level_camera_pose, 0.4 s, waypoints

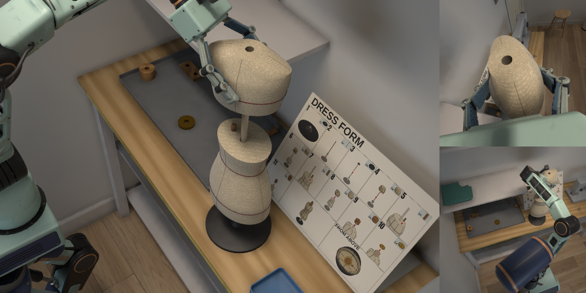R 63 672 762, 61 67 -41, -56 0 -83, 112. Base. Camera 1168, 1 75 66, 100 -1 0
R516668441561567459444500417112 B500500500

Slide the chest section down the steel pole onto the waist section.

R516686440539568438416499446103
